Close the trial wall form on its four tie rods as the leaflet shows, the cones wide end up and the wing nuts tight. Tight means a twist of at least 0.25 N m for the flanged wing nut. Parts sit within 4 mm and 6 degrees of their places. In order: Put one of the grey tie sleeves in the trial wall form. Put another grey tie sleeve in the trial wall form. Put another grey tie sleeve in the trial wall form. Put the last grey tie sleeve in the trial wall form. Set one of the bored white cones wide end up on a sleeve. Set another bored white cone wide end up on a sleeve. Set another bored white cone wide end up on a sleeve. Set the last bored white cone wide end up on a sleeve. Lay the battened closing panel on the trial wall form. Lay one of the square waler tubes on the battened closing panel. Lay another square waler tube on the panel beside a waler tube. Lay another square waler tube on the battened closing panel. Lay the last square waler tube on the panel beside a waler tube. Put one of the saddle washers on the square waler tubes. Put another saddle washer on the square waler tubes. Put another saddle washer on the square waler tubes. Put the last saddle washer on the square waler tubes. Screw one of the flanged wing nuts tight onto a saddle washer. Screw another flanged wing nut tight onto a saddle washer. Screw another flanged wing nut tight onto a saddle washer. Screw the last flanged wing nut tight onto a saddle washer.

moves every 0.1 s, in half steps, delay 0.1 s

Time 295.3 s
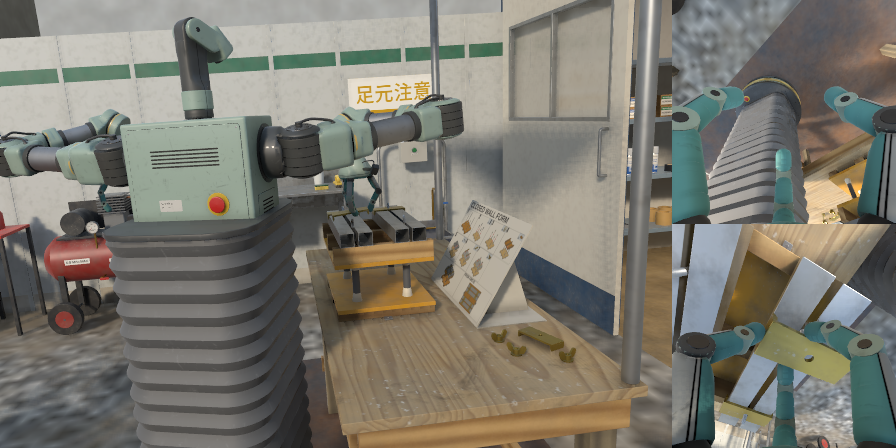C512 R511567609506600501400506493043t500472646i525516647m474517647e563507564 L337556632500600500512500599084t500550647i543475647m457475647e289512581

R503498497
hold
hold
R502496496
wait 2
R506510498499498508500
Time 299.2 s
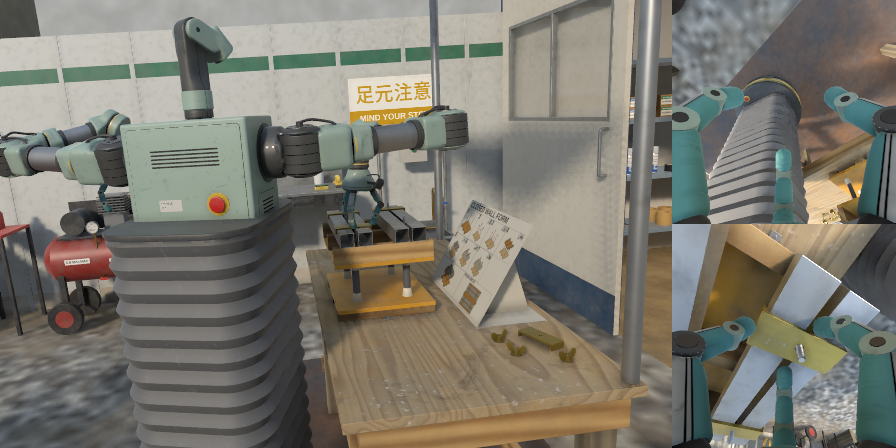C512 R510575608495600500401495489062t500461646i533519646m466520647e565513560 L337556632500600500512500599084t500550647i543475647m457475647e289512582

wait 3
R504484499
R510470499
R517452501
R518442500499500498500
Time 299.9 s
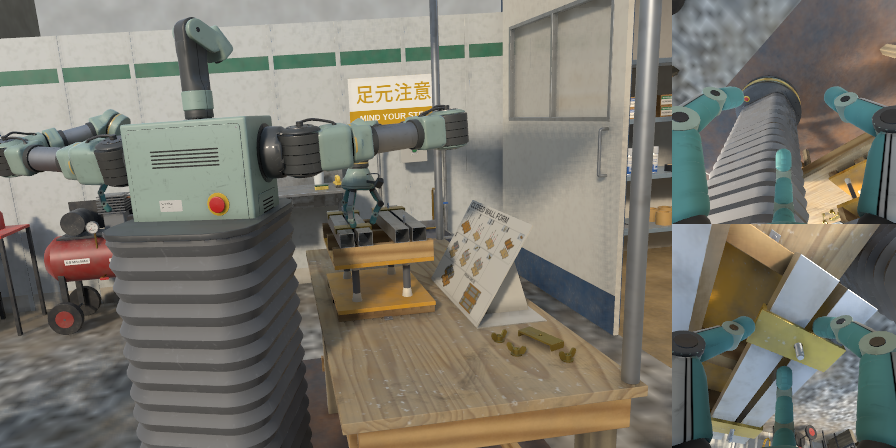C512 R510574608495600500401495489062t500461646i533519646m466520647e565513560 L337556632500600500512500599084t500550647i543475647m457475647e289512582

R516442500500500497500
R509446498500500494500
R503450497500500494500
R500454497501500492500
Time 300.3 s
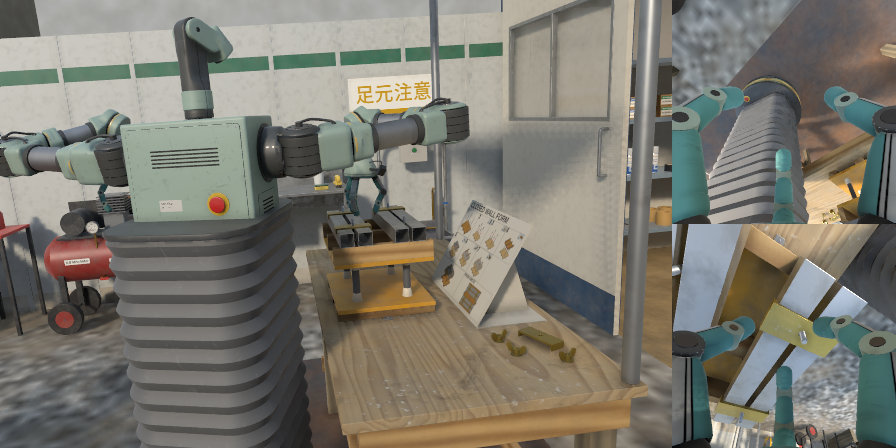C512 R513566609496600500401496489062t500461646i533519646m466520647e565509559 L337556632500600500512500599084t500550647i543475647m457475647e289512582

R499466498
hold
hold
hold
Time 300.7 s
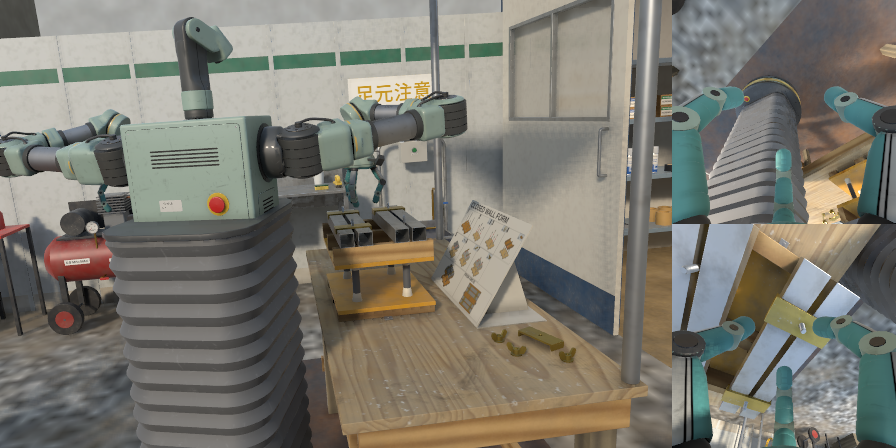C512 R513560609500600500401500489062t500461646i533519646m466520647e564505560 L337556632500600500512500599084t500550647i543475647m457475647e289512582

hold
hold
Re499522508
Re499536511
Re499550514
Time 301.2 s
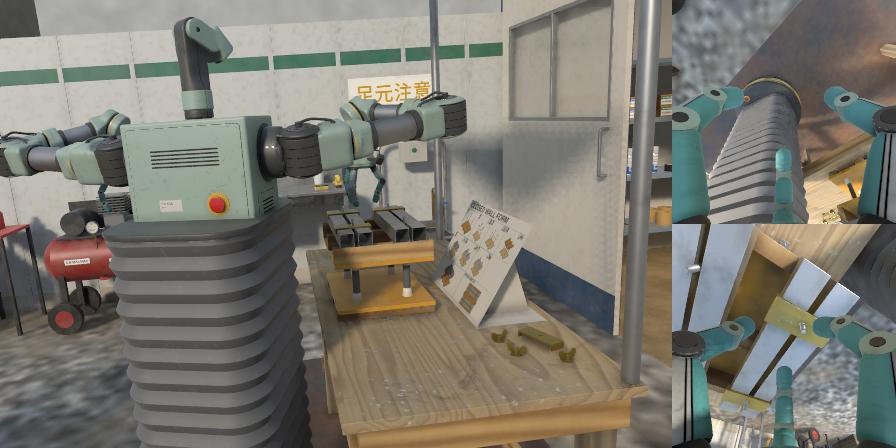C512 R513560609500600500401500489062t500461646i533519646m466520647e564506561 L337556632500600500512500599084t500550647i543475647m457475647e289512582

Re499550511
Re498556515
Re498552515
Re495552515 Le502496506
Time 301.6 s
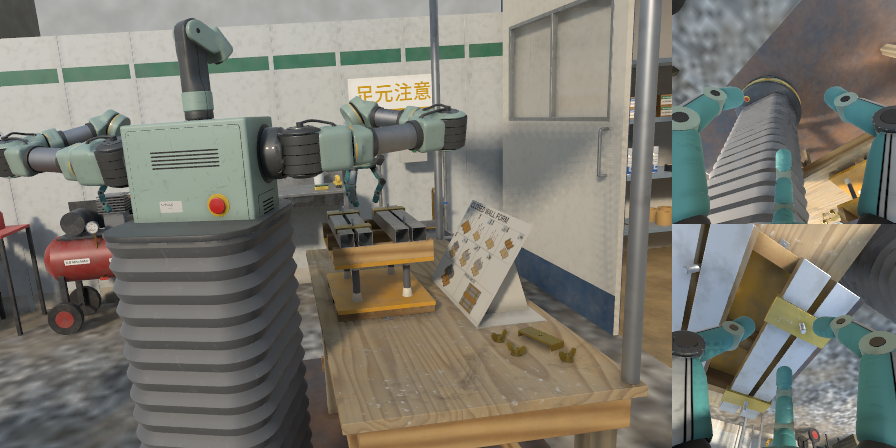C512 R513560609500600500401500489062t500461646i533519646m466520647e564513562 L337556632500600500512500599084t500550647i543475647m457475647e289513582

Re495548512
hold
hold
hold
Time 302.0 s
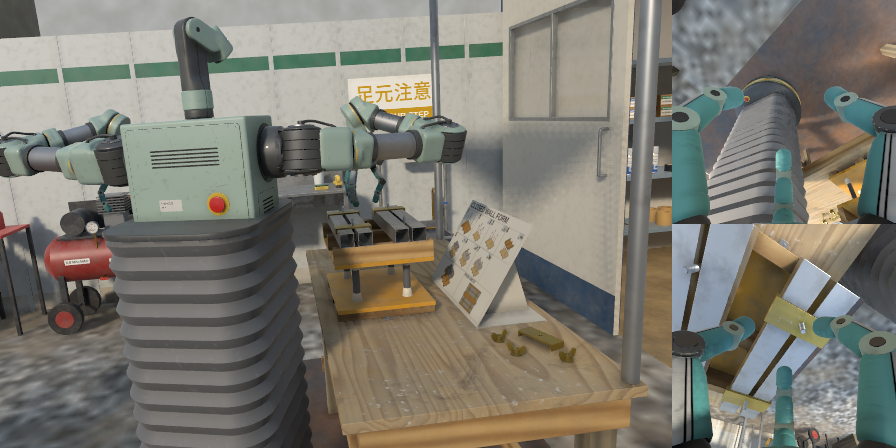C512 R513560609500600500401500489062t500461646i533519646m466520647e564521564 L337556632500600500512500599084t500550647i543475647m457475647e289512582

hold
hold
R515496487t500496500i504502500m496502500
R534496475500504500500
R568498451500510500500m497501500
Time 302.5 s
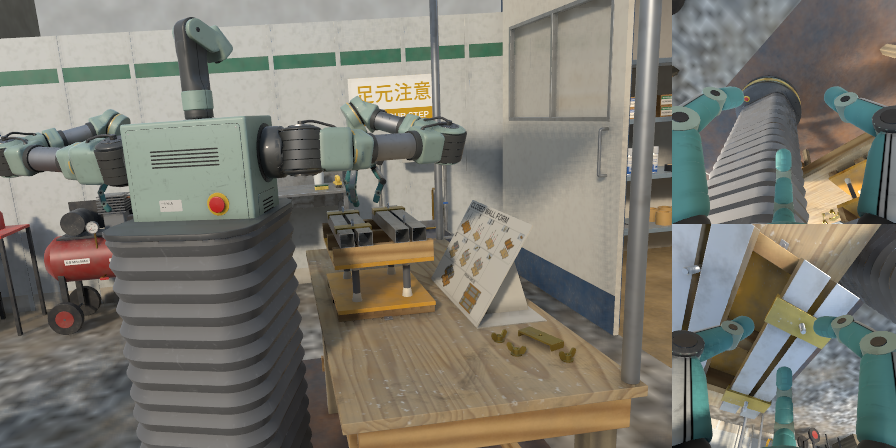C512 R514560608500600500401500489066t500459646i535520646m465521647e564521564 L337556632500600500512500599084t500550647i543475647m457475647e289512582

R600504429500516500500
R627510408500524500500
R640516399500530500500
R637520401500534500500
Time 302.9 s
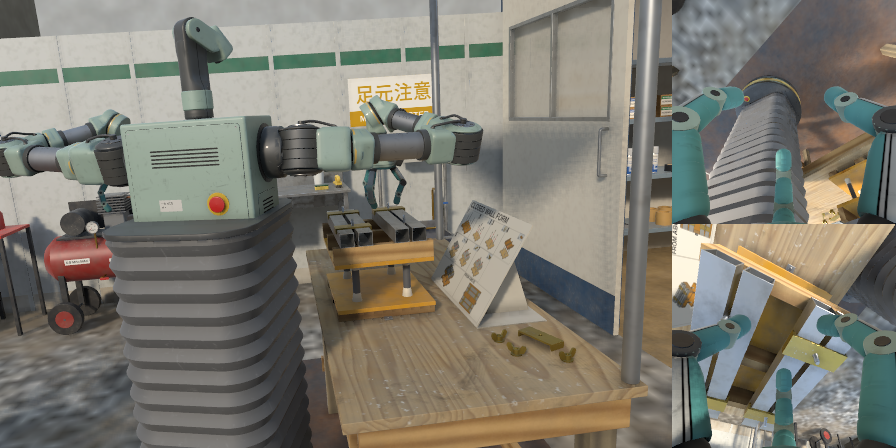C512 R528561598500600500400500498070t500457646i537521646m463521647e569520547 L337556632500600500512500599084t500550647i543475647m457475647e289512582

R629524408500534500500
R619524414500534500500
R615528418499536498500
R621532413499540498500
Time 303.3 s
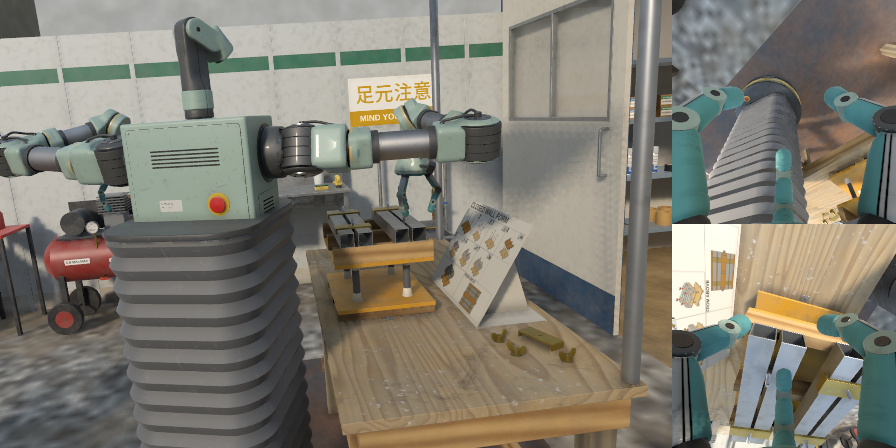C512 R549565584499600500401499516070t500457646i537521646m463521647e572517521 L337556631500600500512500599084t500550647i543475647m457475647e289512582

R628540407499544498500
R637550399500548500500
R640558396502550499500
R641566397502550499500
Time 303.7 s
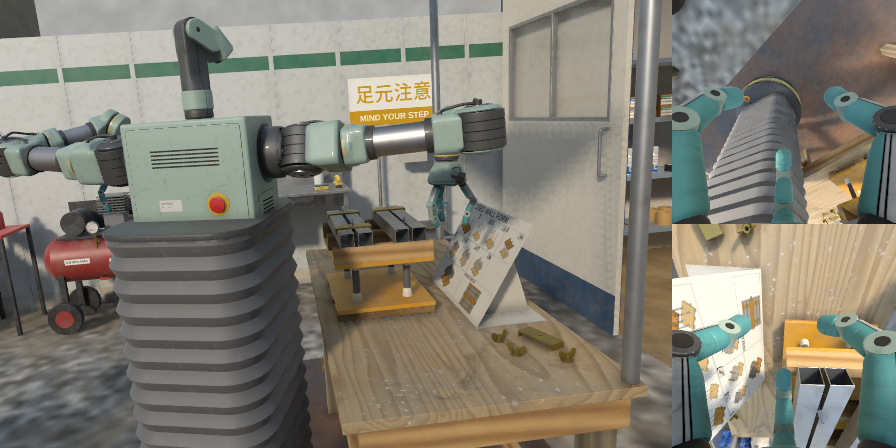C512 R569571570499600500408499539070t500457646i537521646m463521647e568512502 L337556632500600500512500599084t500550647i543475647m457475647e289512582

R638574400500552497500e479492446
R634584404499552498500e488506468
R629592408499550498500e495514486
R622606412499548498500e504524505
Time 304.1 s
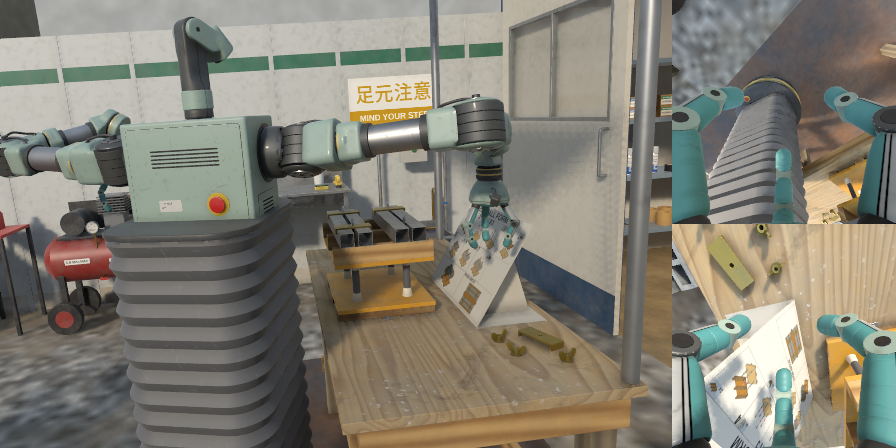C512 R590584555499600500422499563070t500457646i537521646m463521647e565509492 L337556631500600500512500599084t500550647i543475647m457475647e290512582

R613618417499546498500e511530522
R601634425500544497500e517538538
R587644435500542497500
R567652449500536497500
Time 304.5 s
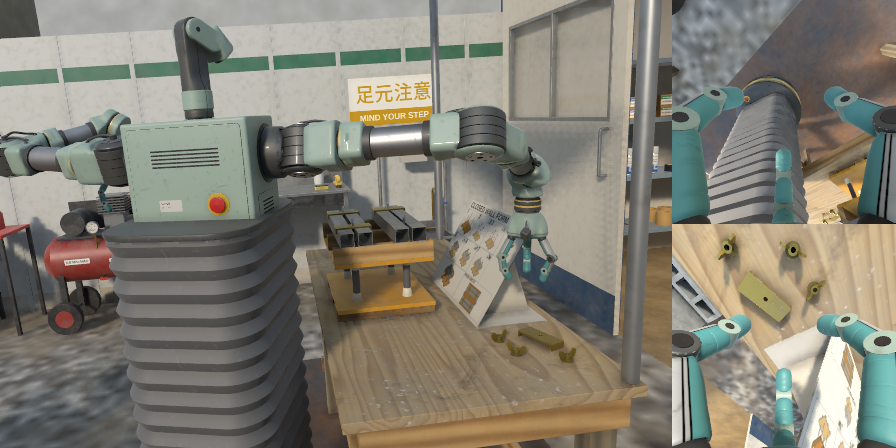C512 R608603543499600500440499580070t500457646i537521646m463521647e566513494 L337556631500600500512500599084t500550647i543475647m457475647e290512582

R548648463500530497500
R531622475500522497500
R519588486499514496500
R509550492500508497500
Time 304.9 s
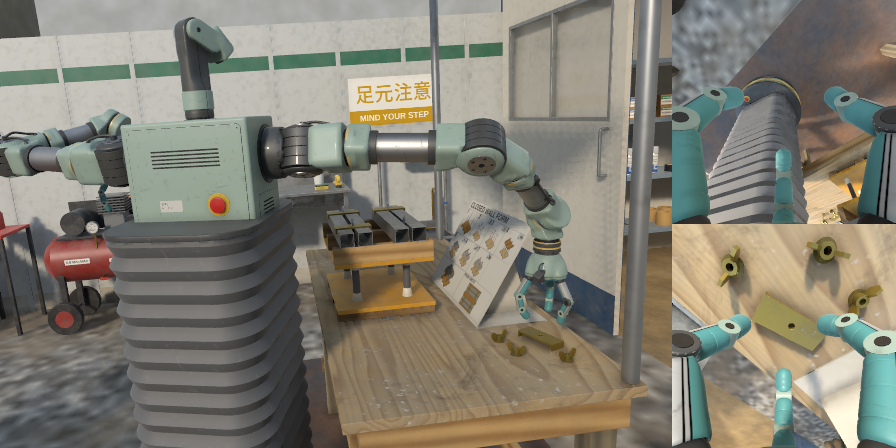C512 R615625537499600500453499588070t500457646i537521646m463521647e570521506 L337556632500600500512500599084t500550647i543475647m457475647e290513582

hold
R499506496
hold
hold
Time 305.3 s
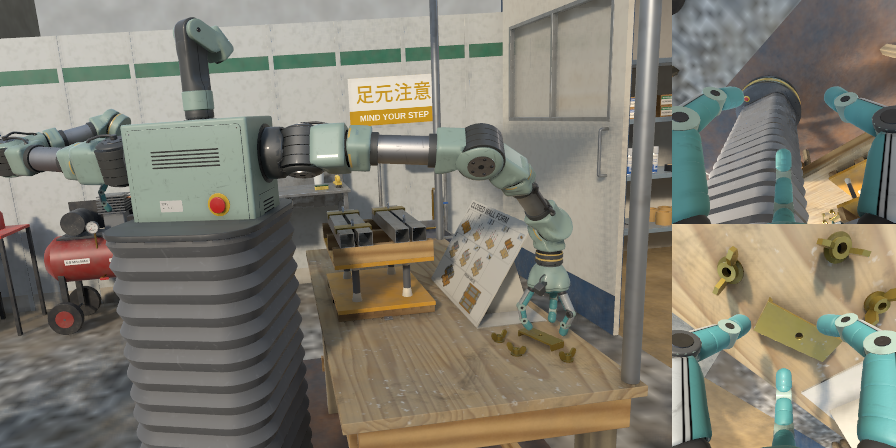C512 R616630537500600500455500590070t500457646i537521646m463521647e570523512 L337556631500600500512500599084t500550647i543475647m457475647e290513582

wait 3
R496496501
R494496502
hold
hold
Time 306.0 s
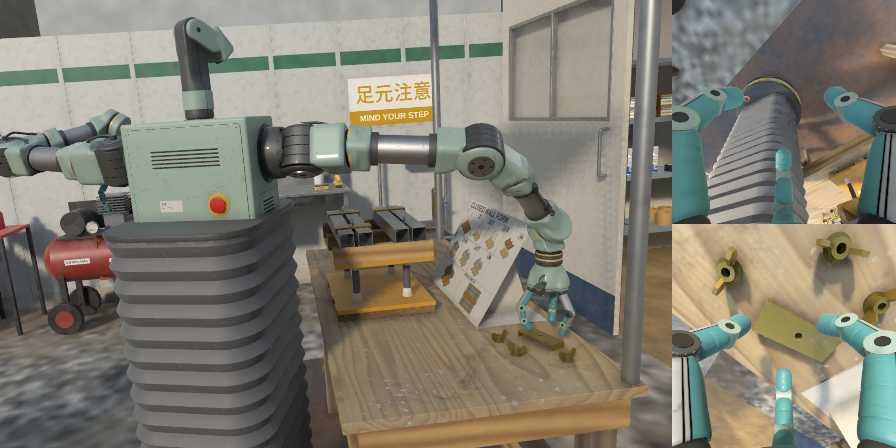C512 R616630537500600500455500590070t500457646i537521646m463521647e570523512 L337556632500600500512500599084t500550647i543475647m457475647e290513582

hold
R502514499
R502530499499498498500
R502546499
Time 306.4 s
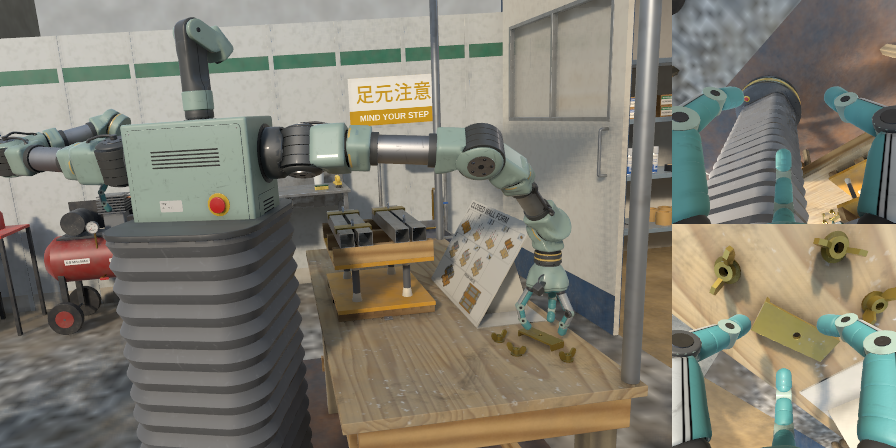C512 R616630537500600500455500590070t500457646i537521646m463521647e570523512 L337556632500600500512500599084t500550647i543475647m457475647e290513582

R499550498t500504500i497498500m504498500
R500538497500500500500t500512500i490494500m511494500
Rt500512500i490494500
R499506498t500502500i490494500m511494500
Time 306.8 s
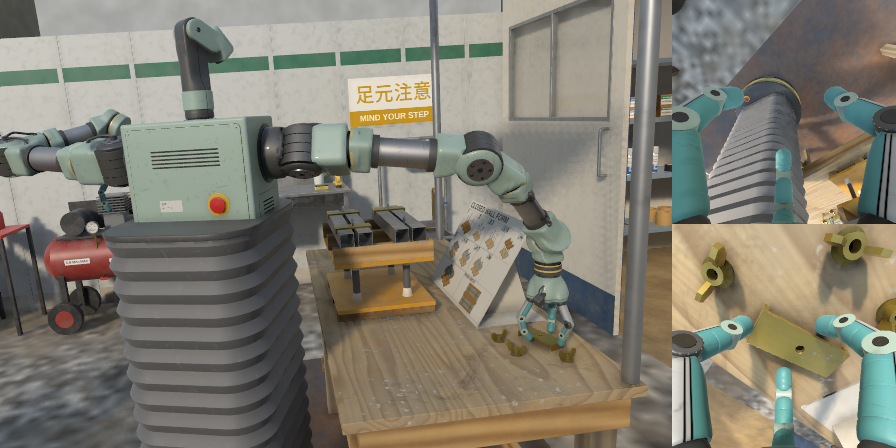C512 R616638537500600499455500589061t500462647i534519646m467519647e571528519 L337556632500600500512500599084t500550647i543475647m457475647e290513582

Rt500495500i490494500m511494500
Rt500501500i498499500m506497500
Rt500508499i496499498m504498498
Rt500511497i492497496m508497495
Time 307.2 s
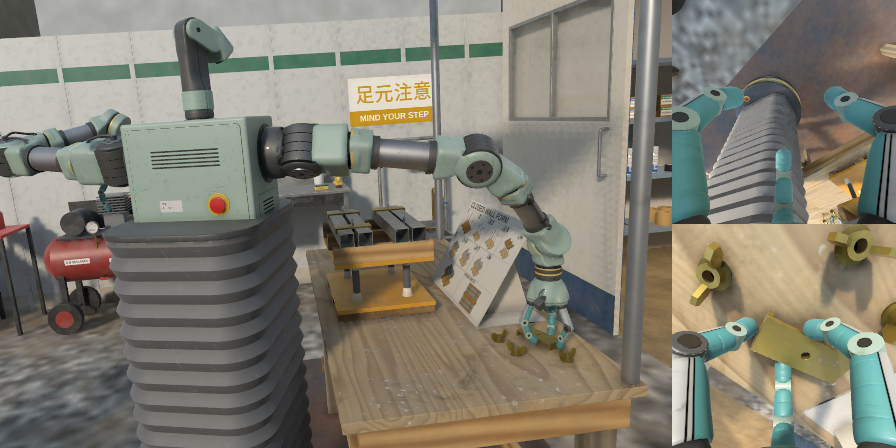C512 R616639537500600500455500589048t500464647i527514647m475513648e571529520 L337556631500600500512500599084t500550647i543475647m457475647e290513582

Rt500510497i488495495m511495494
hold
hold
Rm511495496
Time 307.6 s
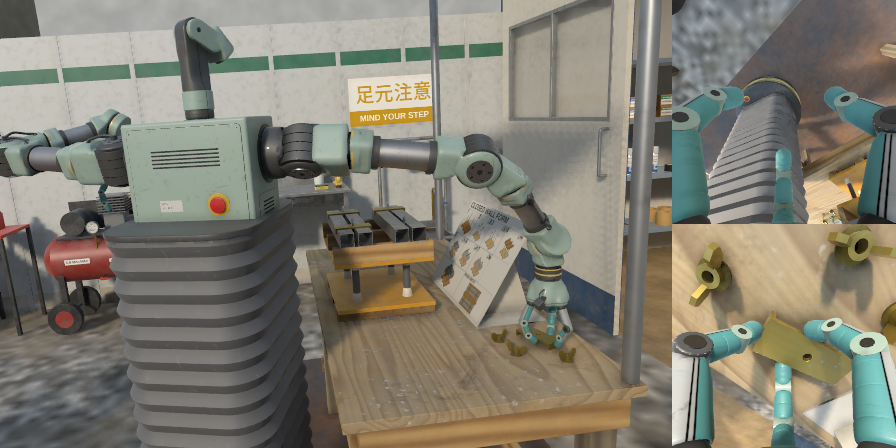C512 R616639537500600500455500589043t500469646i526514646m475513646e571529520 L337556632500600500512500599084t500550647i543475647m457475647e290513582

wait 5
R499494498
Rm511496496
hold
R499496498
hold
hold
R499478498
R497456500500498500500i488496496m511497496
